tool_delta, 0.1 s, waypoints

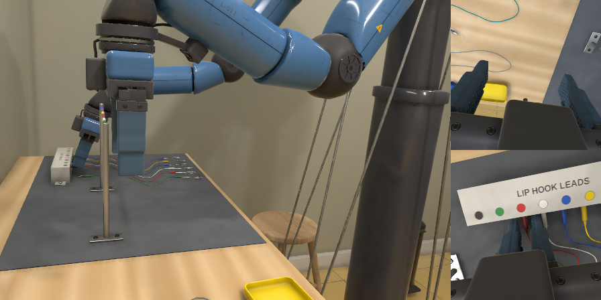R -369 283 969, -32 94 -11, -32 0 95, 17. L -115 120 459, 0 100 0, -33 0 94, 94. Base. Camera 319, 1 23 97, 100 -6 0

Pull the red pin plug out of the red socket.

R499501506501500499500 L499500499 B500500500
